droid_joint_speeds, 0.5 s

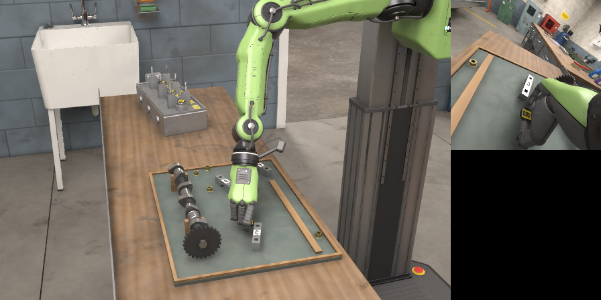R joints -55 86 76 0 106, 314 -635 868, -1 1 -100, 91 -41 -1, 23, tips 17 21 107, 17 74 107, 6 44 74, -10 41 66. Torso joints 783. Base. Camera 1314 -964 1562, -87 24 -43, 27 96 -1

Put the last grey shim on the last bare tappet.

[-0.03, 0.02, 0.10, -0.24, 0.21, 0.76, 0.000, 0.000, 0.000, 0.000, 0.000, 0.000, 0.000, 0.000, 0.000, 0.000, 0.000, 0.000, 0.001, 0.000, 0.000, 0.000]
